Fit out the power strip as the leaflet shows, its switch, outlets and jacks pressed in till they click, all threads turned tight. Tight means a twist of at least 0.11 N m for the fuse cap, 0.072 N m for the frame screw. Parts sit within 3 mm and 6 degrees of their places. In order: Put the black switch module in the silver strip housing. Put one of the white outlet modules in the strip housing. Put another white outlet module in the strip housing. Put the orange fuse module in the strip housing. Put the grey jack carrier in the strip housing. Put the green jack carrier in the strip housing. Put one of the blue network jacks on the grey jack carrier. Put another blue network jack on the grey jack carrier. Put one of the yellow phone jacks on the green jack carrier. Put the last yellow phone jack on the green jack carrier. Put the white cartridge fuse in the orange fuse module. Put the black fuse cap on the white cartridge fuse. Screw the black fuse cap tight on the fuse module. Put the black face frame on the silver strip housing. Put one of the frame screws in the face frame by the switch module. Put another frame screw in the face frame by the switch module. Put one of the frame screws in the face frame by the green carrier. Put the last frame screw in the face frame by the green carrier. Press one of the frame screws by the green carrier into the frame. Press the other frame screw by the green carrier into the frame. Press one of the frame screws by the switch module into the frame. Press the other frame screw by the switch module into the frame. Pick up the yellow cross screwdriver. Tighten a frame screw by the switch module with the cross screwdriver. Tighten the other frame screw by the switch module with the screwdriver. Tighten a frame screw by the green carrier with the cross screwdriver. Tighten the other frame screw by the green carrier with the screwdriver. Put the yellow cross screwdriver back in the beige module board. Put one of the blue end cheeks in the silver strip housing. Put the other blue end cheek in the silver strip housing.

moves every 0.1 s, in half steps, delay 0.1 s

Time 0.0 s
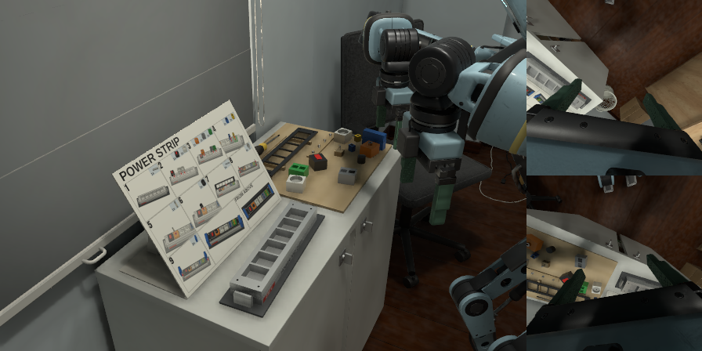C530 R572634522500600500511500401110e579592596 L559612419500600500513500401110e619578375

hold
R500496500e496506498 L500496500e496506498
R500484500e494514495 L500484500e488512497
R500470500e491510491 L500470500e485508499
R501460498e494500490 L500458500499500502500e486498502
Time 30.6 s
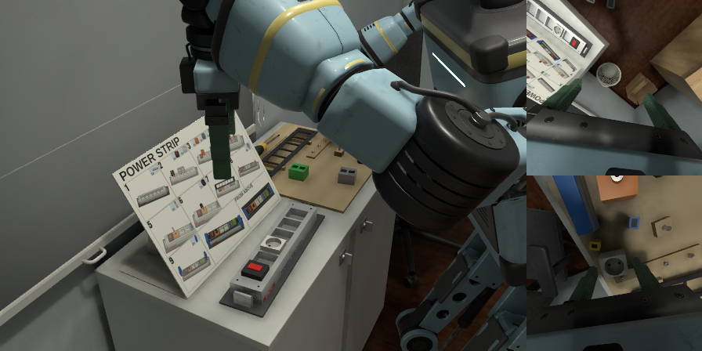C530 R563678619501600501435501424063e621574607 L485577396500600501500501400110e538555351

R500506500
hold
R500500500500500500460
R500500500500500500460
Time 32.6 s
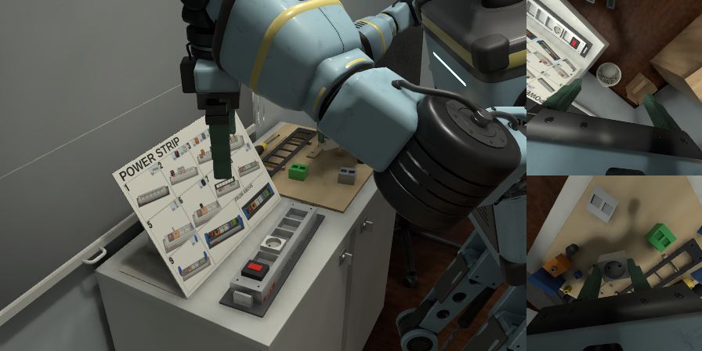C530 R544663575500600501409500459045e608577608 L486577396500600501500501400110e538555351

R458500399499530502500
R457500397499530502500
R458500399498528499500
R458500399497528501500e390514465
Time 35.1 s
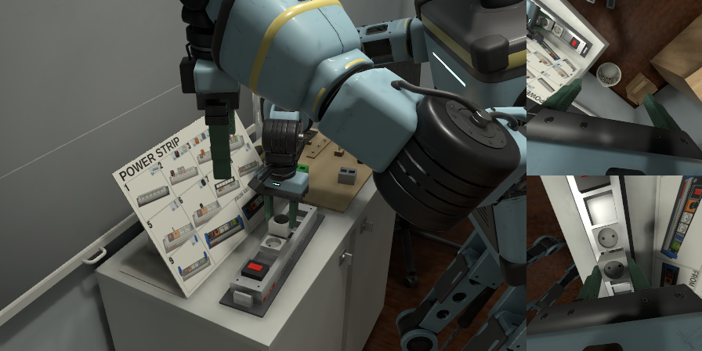C530 R506668485500600501410500544045e528594555 L486577396500600501500501400110e538555351

R503518499
R502520501
R500518500
R498522499
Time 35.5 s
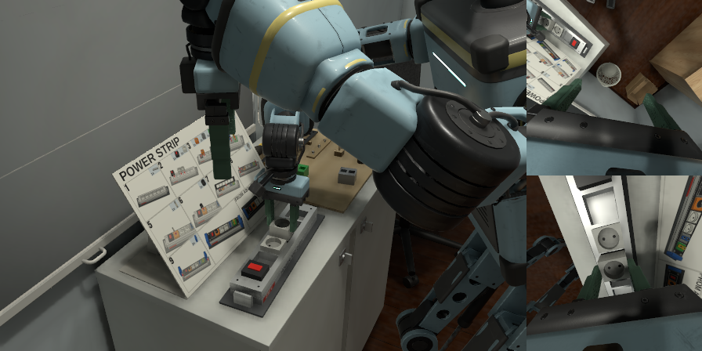C530 R507671485501600500410500544045e529596555 L486577396500600501500501400110e538555351

R500528500
R502530501
R502532501
R502528501
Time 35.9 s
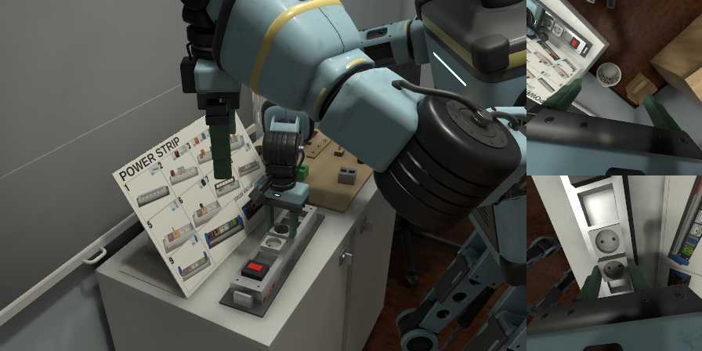C530 R507675485500600500410500544045e529599554 L486577396500600501500501400110e538555351

hold
hold
R502508501
R502498501
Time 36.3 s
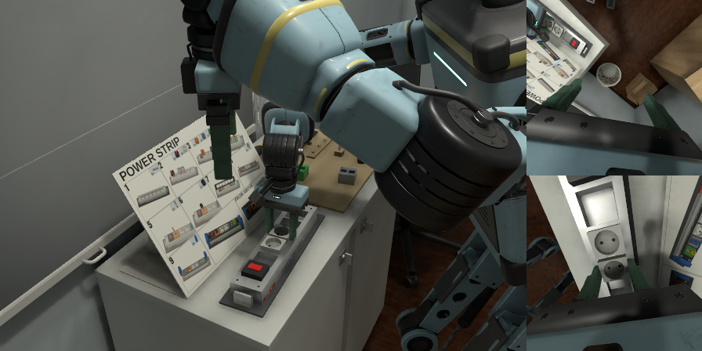C530 R507676485500600500410500544045e529599554 L486577396500600501500501400110e538555351

R502496501
hold
hold
hold
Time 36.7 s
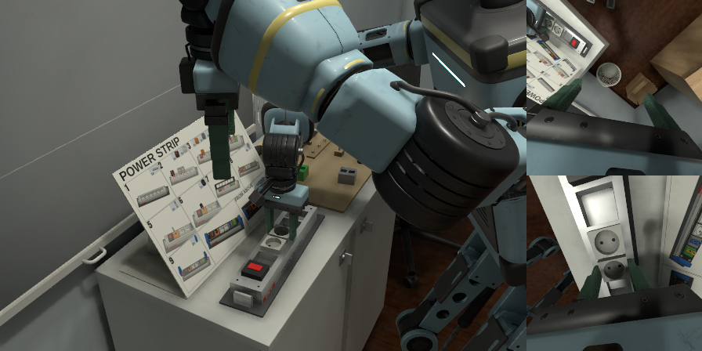C530 R507676485500600500410500544045e529599554 L485577396500600501500501400110e538555350

R502496501500500500510
R502496501500500500509
hold
hold
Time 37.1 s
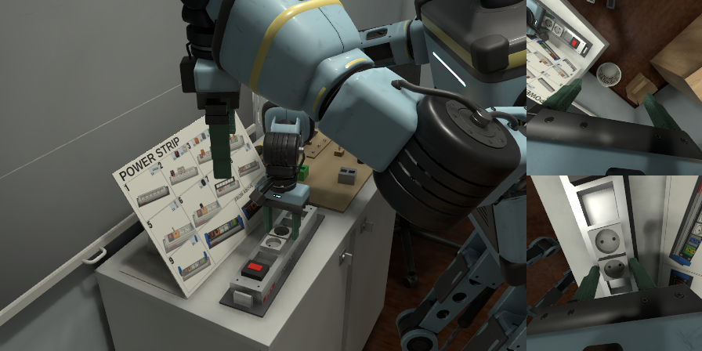C530 R507675485500600500410500544055e529599555 L486577396500600501500501400110e538555351

R500496500
R503476504
R509458513500498500500
R526462542500488500500
R546476569500476500500
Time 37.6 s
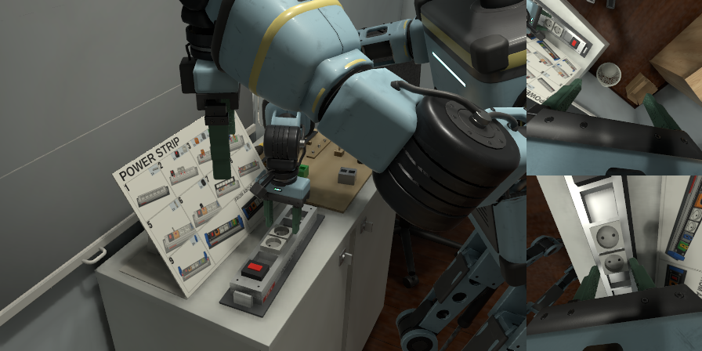C530 R508671486500600500410500544054e530596557 L485577396500600501500501400110e538555351

R556488587500470500500
R559496589501470498500e551478583
R557500588501472498500e557478579
R557498588500472500500e568480580
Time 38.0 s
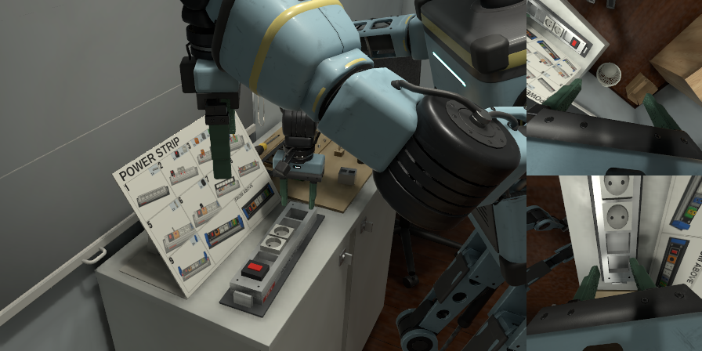C530 R519667503500600500403500525054e538592574 L486577396500600501500501400110e538555351

R559498589500470500500e576482577
R559498589501470498500e583480572
R558500591503472499500e590480566
R559500589503472499500
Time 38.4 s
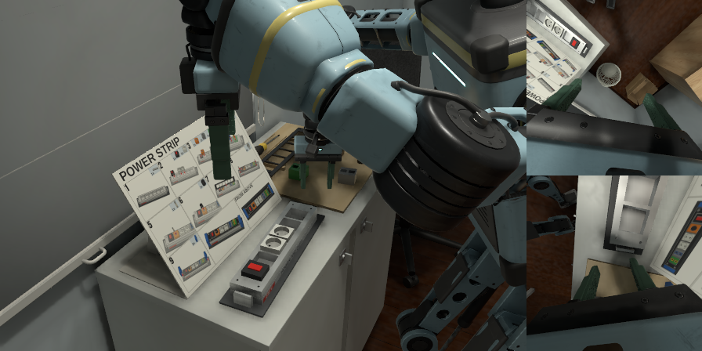C530 R532667523500600499400500503054e555587592 L486577396500600501500501400110e538555351

R559500589501472498500
R558498591500472500500
R560498591500472500500
R561498590501470498500
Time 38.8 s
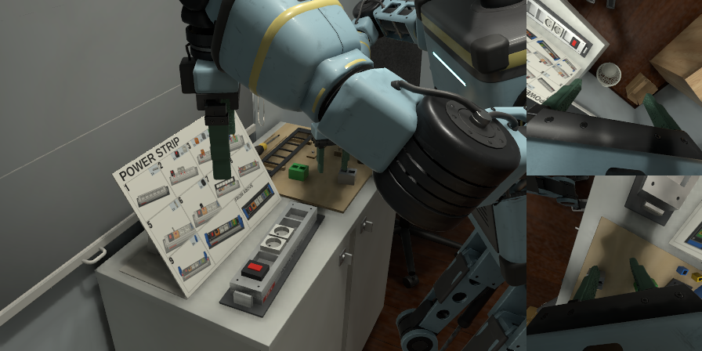C530 R545666542500600500402500481054e580583604 L485577396500600501500501400110e538555351

R559498589501470498500
R559498589501472498500
R557498588502472501500e624472491
R558498591502470501500e616474481
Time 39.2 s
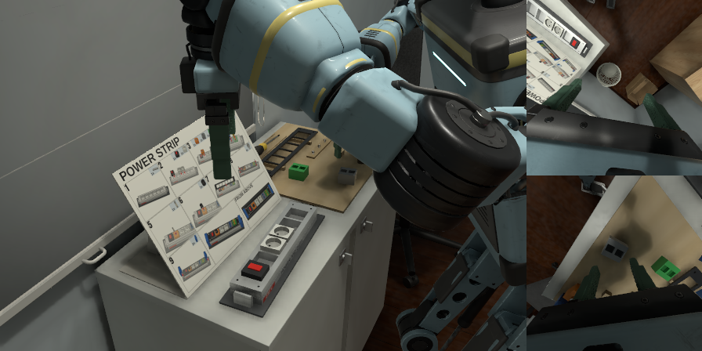C530 R558666562500600499408500461054e608577608 L486577396500600501500501400110e538555351

R559498589501470498500e605472476
R559500589501472498500e587468471
R556500585501472498500e574468471
R551498578501474498500e557472474
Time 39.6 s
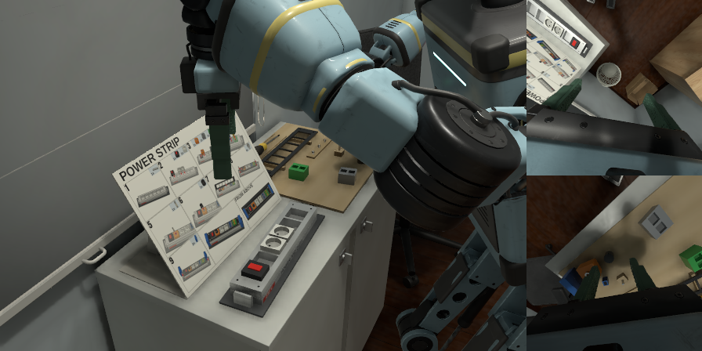C530 R571666582500600500419500442054e632570603 L486577396500600501500501400110e538555351

R539506557500480500500
R524514534500488500500
R510514516501494498500
R504512506
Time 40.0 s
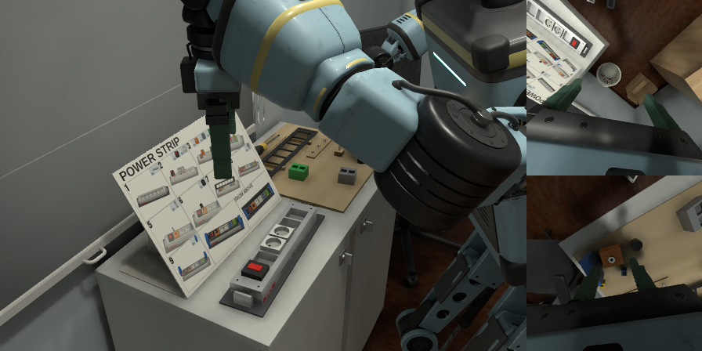C530 R579667594500600499429500430054e640566599 L486577396500600501500501400110e538555351

R501508503
R500504500
hold
hold
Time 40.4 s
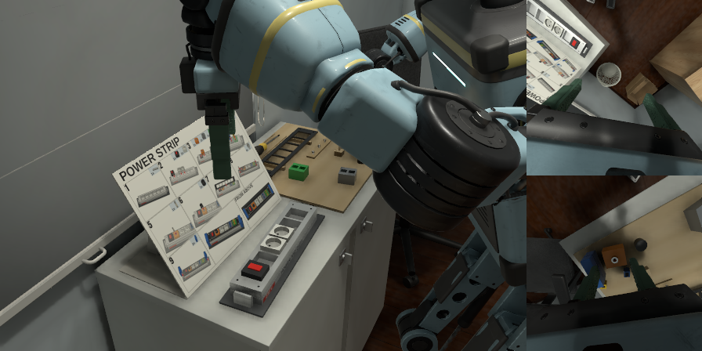C530 R580669595501600500429500429054e639566600 L486577396500600501500501400110e538555351

hold
R500516500
R498532499499500502500
R498534499501502503500
R500532500e488516507
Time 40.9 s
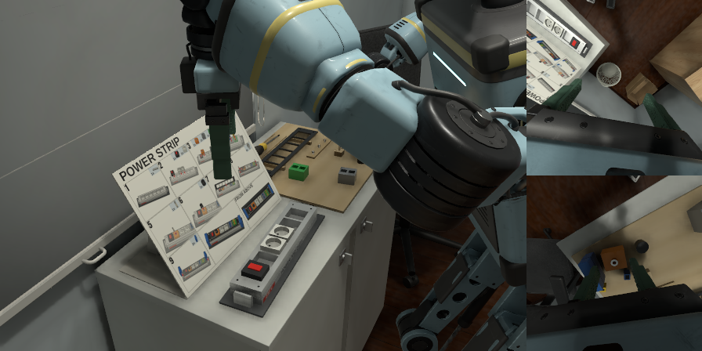C530 R580672595500600500429500429054e637567601 L486577396500600501500501400110e538555351

R500528500500500500500
R500524500
R500514500
R500504500
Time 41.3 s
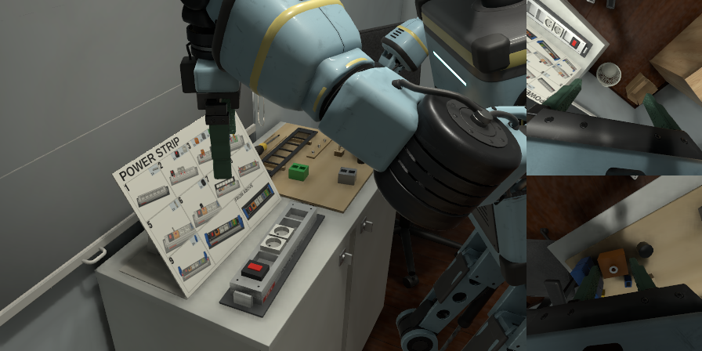C530 R580678595500600500429500430054e634570603 L486577396500600501500501400110e538555351

R500500500
R500500500500500500460
R500500500500500500460
R500500500500500500460
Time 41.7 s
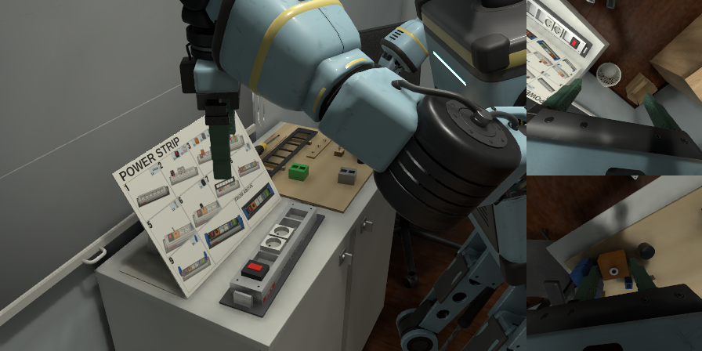C530 R580679595500600500429500430051e633570603 L486577396500600501500501400110e538555351

R500500500500500500490
R500496500500500500490
R500474500500500500490
R499450497
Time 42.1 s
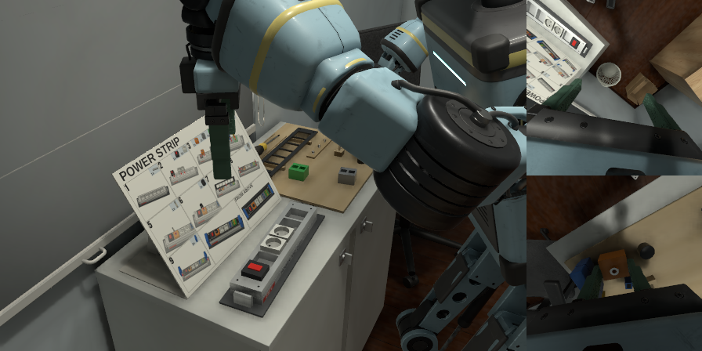C530 R580679595500600500429500430045e633570603 L486577396500600501500501400110e538555351

R494428486500504500500e538482481
R481424471500510500500e528490484
R461450443500516500500e491506505
R446484418500522500500e450524525
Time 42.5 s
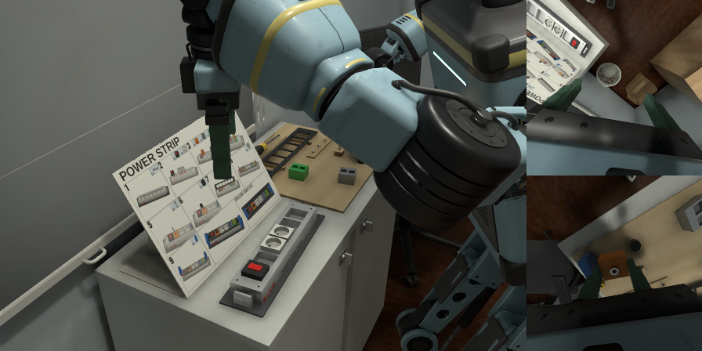C530 R578665592499600500426500432045e640566599 L486577396500600501500501400110e538555351

R439498410500524500500e426534533
R442500409498524499500e409534531
R441500407497524501500e399532529
R443500408499524502500
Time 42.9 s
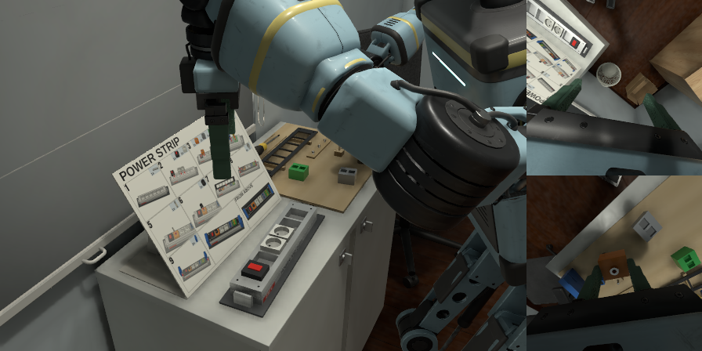C530 R566662573500600500416500446045e625572606 L485577396500600500500500400110e538555351

R441500407499526502500
R442500409499526502500
R441498407500526500500
R443498408498526499500
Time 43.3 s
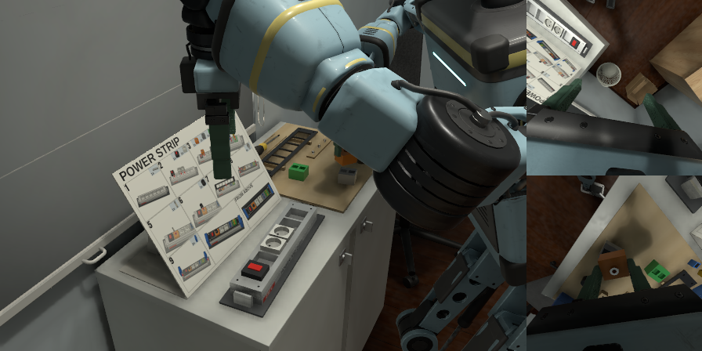C530 R553663553499600500407500463045e598579608 L486577396500600500500500400110e538555351

R443500408497524501500e369520463
R443500408499524502500e372516451
R443500408499526502500e379516441
R443500408498526499500
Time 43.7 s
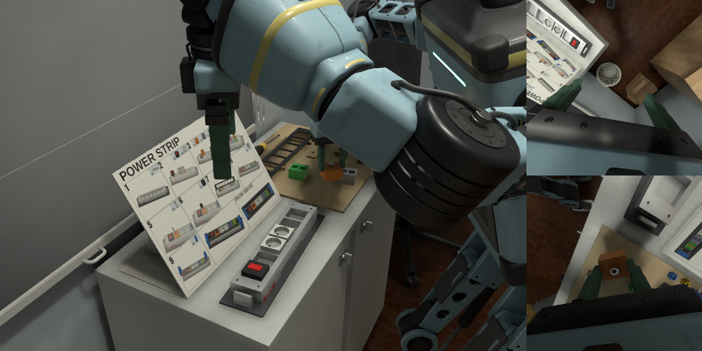C530 R540662533500600500402500481045e568584600 L486577396500600500500500400110e538555351

R442500409498524499500
R442498409499524502500
R444500408499524502500
R443500408500524500500
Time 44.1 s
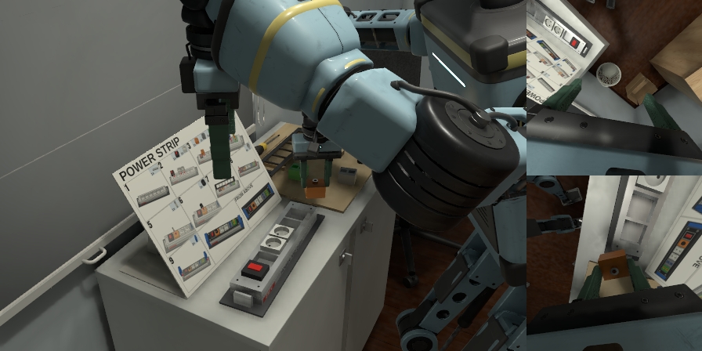C530 R527662513500600500400500500045e546588584 L486577396500600500500500400110e538555351

R442498409500524500500e437508414
R443498408499526502500e444506413
R443498408499526502500e452508410
R444502410497524501500
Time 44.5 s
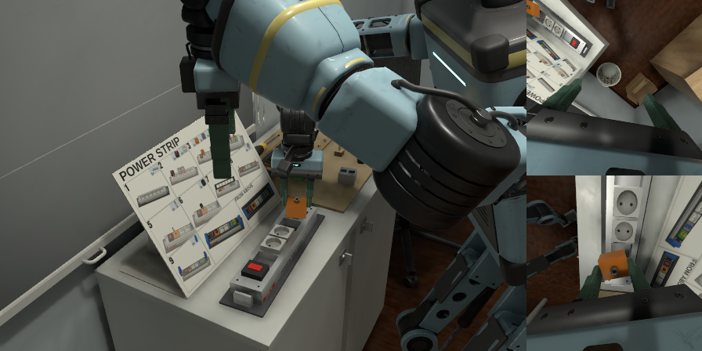C530 R514662493500600500402500519045e532591565 L486577396500600501500501400110e538555351

R442498409499524502500
R446502414500524500500
R454502426499520502500
R465504445499514502500
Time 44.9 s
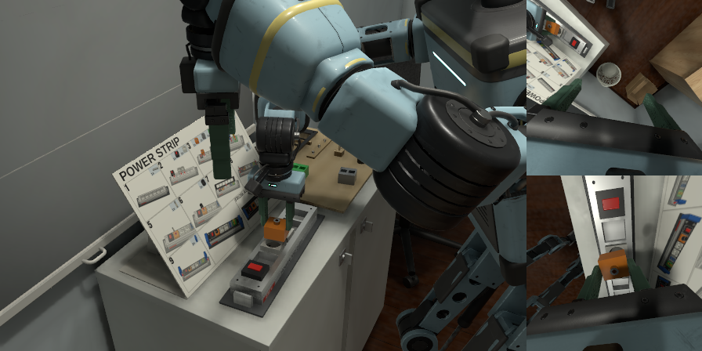C530 R502662473500600500407500537045e524593544 L486577396500600500500500400110e538555351

R478510467499508502500
R489516486
R497514496
R498508499500502500500
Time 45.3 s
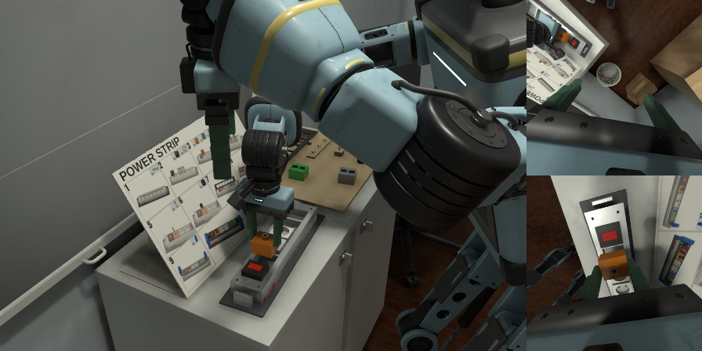C530 R497665464500600500410500544045e523595534 L486577396500600501500501400110e538555351

R500506500
hold
hold
R499500502
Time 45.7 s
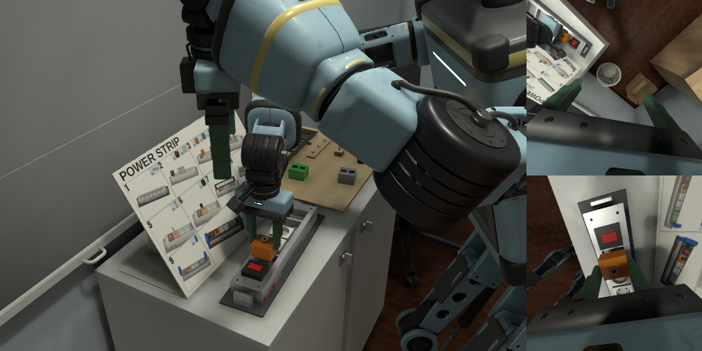C530 R497666464500600500410500545045e523596534 L486577396500600501500501400110e538555351

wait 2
R500510500
R497518501
R497520501
R500516500
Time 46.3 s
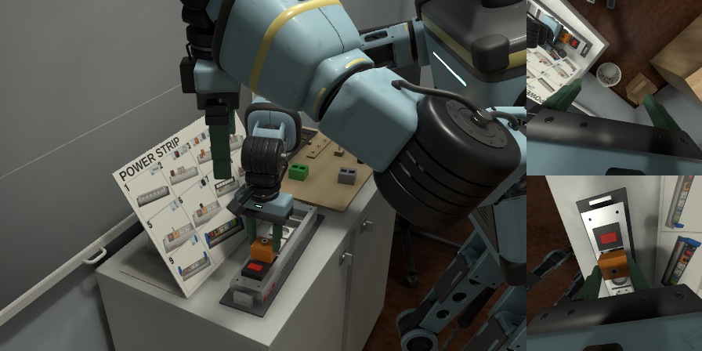C530 R496668464500600500410500544045e524597534 L486577396500600501500501400110e538555351

R501518498
R500522500
R499524502
R500522500
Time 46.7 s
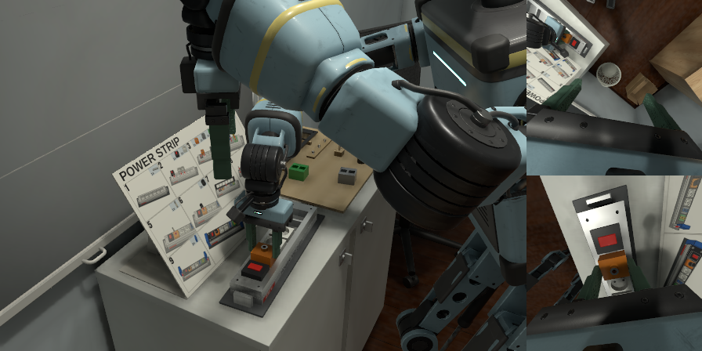C530 R496672464500600500410500544045e524599533 L486577396500600501500501400110e538555351

R500514500
hold
hold
R500502500
R500500500500500500510
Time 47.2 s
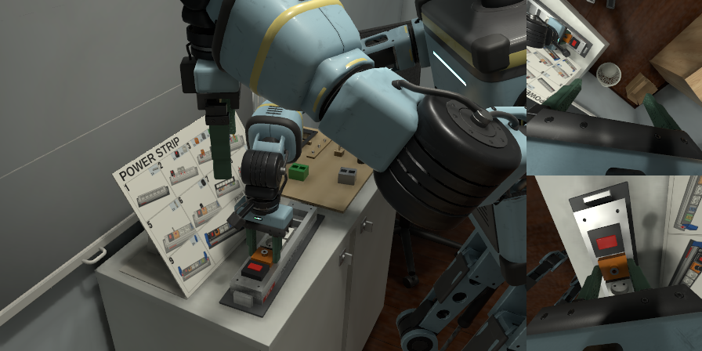C530 R496675464500600500410500544045e525600532 L486577396500600501500501400110e538555351

R500500500500500500509
hold
hold
R500496500
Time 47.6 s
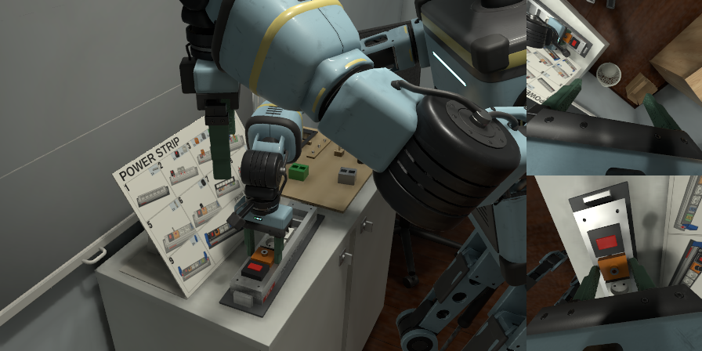C530 R496675464500600500410500544054e525601532 L486577396500600501500501400110e538555351

R504476506
R510458516
R527464544500498500500
R546480574500496500503
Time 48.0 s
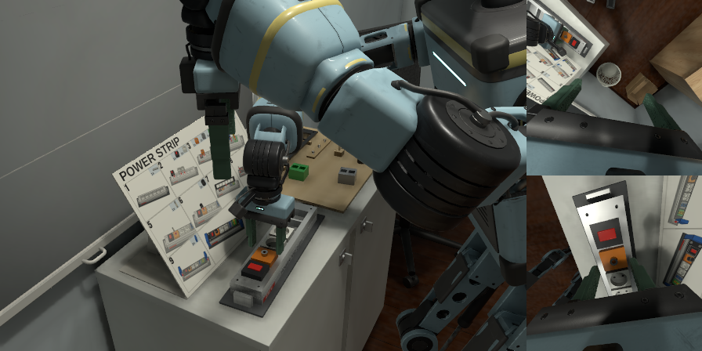C530 R498669467500600500410500544054e524598535 L486577396500600501500501400110e538555351

R556492587500496500500
R556498590e528486594
R556500590501496498500
R557500588
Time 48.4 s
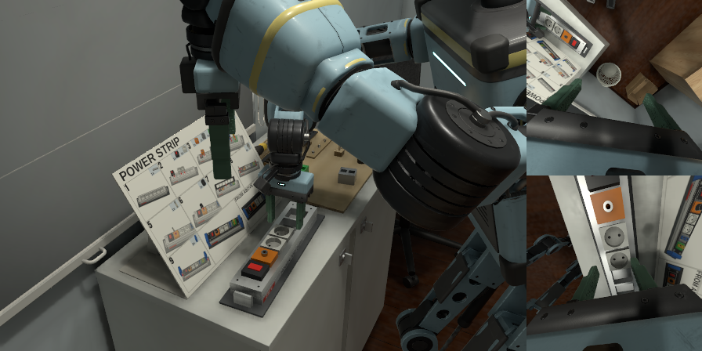C530 R510667486499600500409499542057e529595555 L486577396500600501500501400110e538555351

R559500589501498498500
R558502591501496498500
R556502590
R557500588500496500503
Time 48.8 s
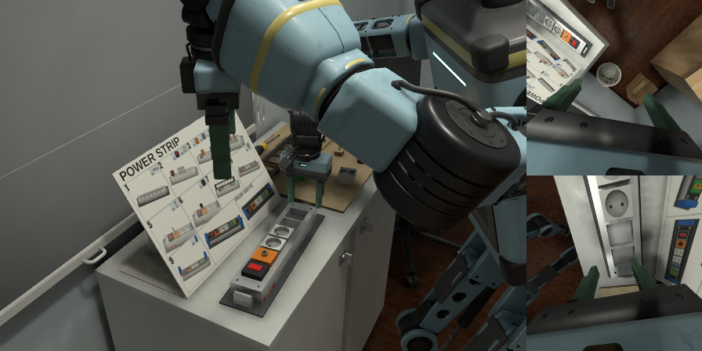C530 R523667506500600500408500539057e539593575 L486577396500600501500501400110e538555350

R557500588e576478577
R558500591501496498500
R556498590
R559500589501498498504
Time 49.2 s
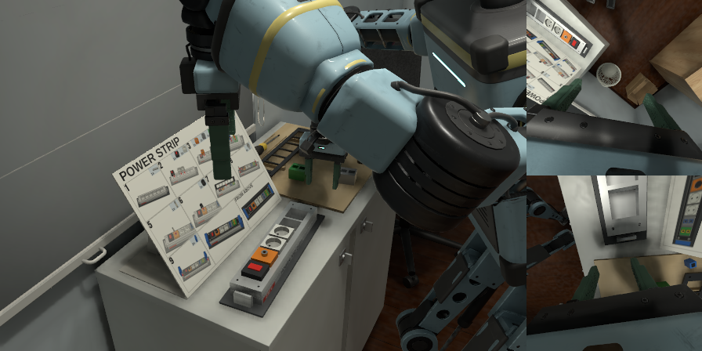C530 R536667525500600500407500537058e557589592 L486577396500600501500501400110e538555351

R559502589501496498500
R557500588500496500500
R556500587
R550500580503498499500
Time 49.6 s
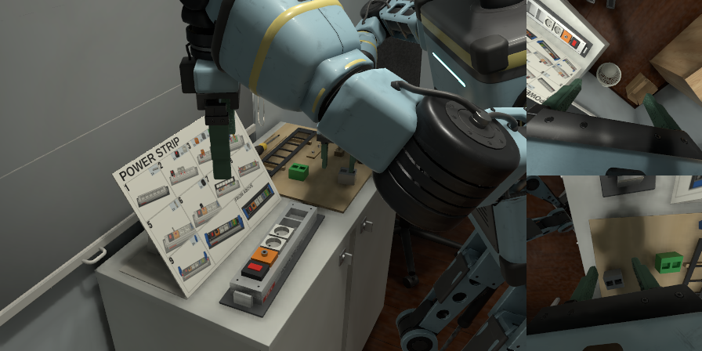C530 R549667545500600499406500535061e582584605 L486577396500600501500501400110e538555351

R537506560503496499500
R523514536
R510516516
R504512506
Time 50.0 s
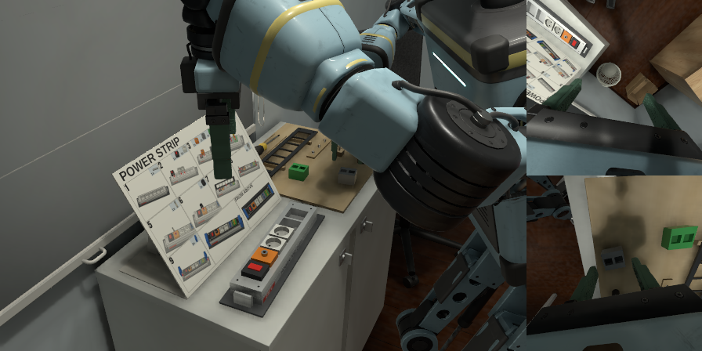C530 R556669556500600500406500533061e599579608 L486577396500600501500501400110e538555351

R502508501
R500504500
R500502500
hold
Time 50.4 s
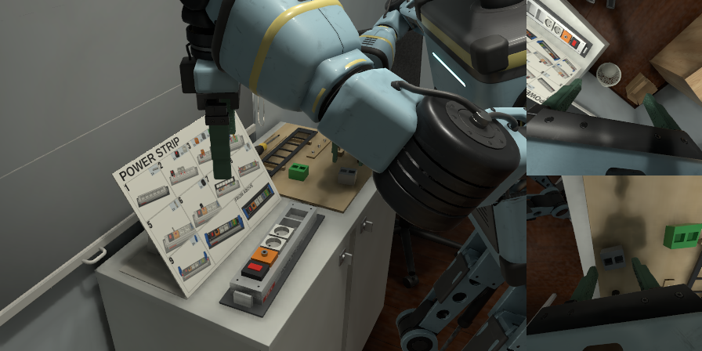C530 R556670556500600500406500533061e599579608 L486577396500600501500501400110e538555351

hold
R502520501
R504540500497502501500
R503542499
R500534500500500500500
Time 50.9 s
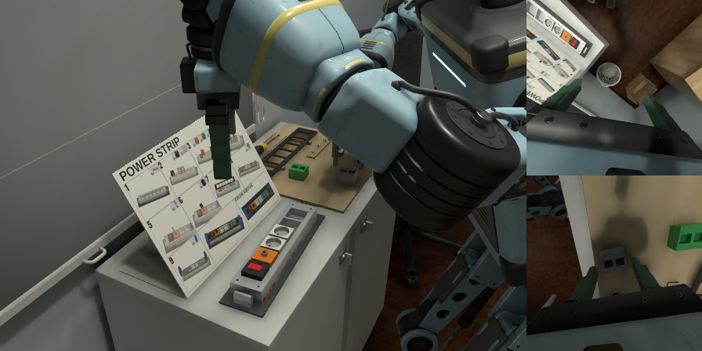C530 R556675556500600500406500534061e597581608 L486577396500600501500501400110e538555351

R500520500
hold
hold
R500500500500500500460
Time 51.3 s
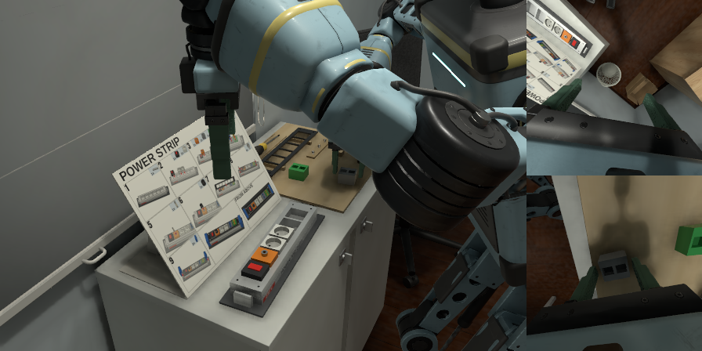C530 R557680556500600500406500534061e595582608 L486577396500600501500501400110e538555351

R500500500500500500460
R500500500500500500460
R500500500500500500460
R500496500500500500490
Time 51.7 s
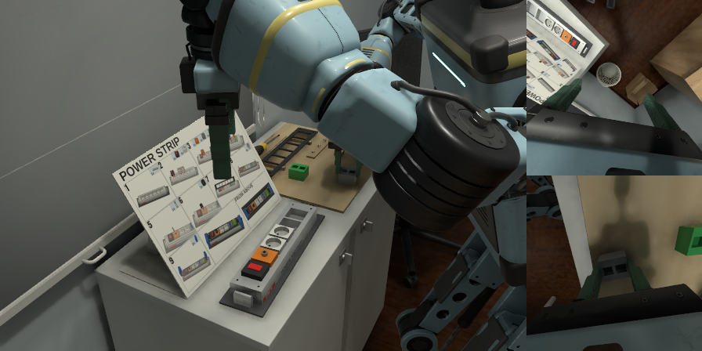C530 R557680556500600500406500534045e595582608 L486577396500600501500501400110e538555351

R500476500500500500490
R498452499500500500490
R492430494
R485420481500502500500
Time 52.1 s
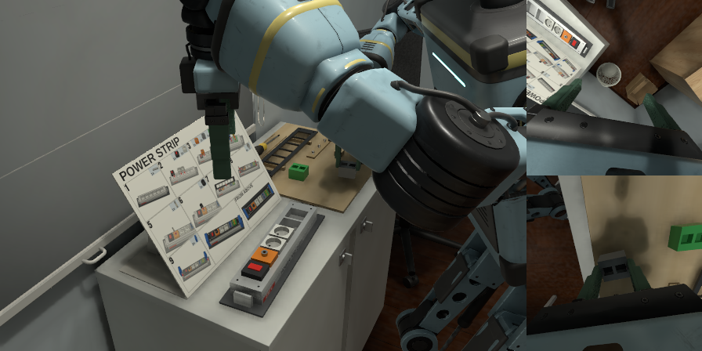C530 R556672556500600500406500534045e598580608 L486577396500600501500501400110e538555351

R466446455
R448478428500504500500e398520486
R438496417500506500500
R436498418
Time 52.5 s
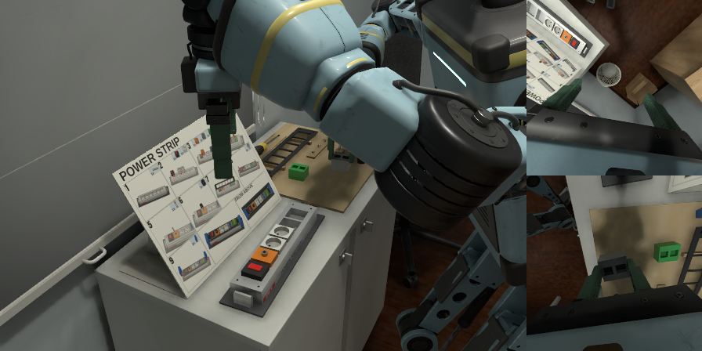C530 R548662545500600500407500536045e589581607 L486577396500600501500501400110e538555351

R439500415498504499500
R440498417500504500500
R440500417499504502500e398514439
R440500417499504502500
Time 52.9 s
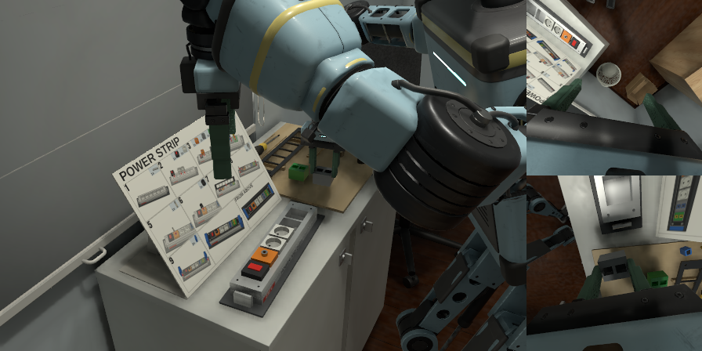C530 R534662526500600500408500539045e563586597 L486577396500600500500500400110e538555351

R440498417500504500500
R441500416498506499500
R442500418
R445500425499504502500
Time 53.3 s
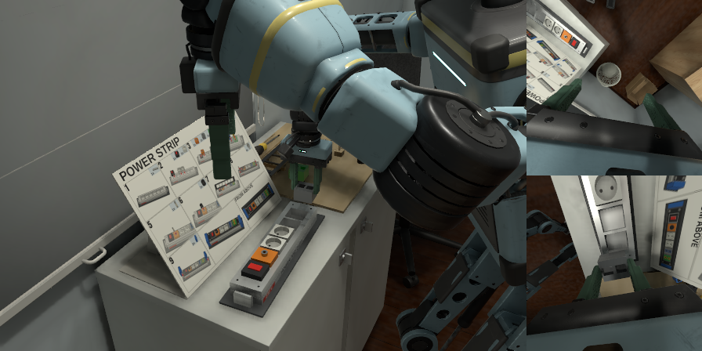C530 R521662508501600500410501543045e544589581 L486577396500600500500500400110e538555351

R455504438e454504440
R468508456499502502500e469502454
R483512476
R491512491
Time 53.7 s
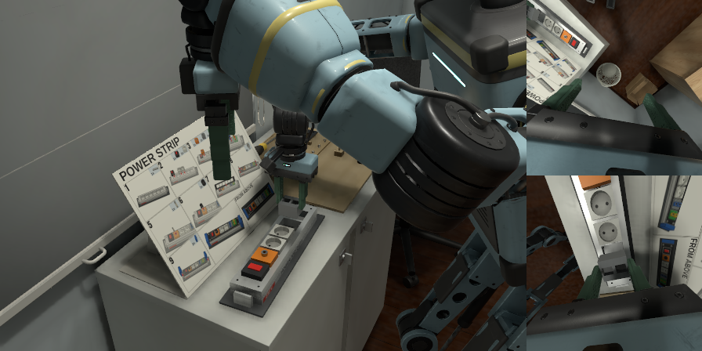C530 R512664496500600500410500544045e534591568 L485577396500600501500501400110e538555351

R498514499
R500508500
R500504500
R500502500
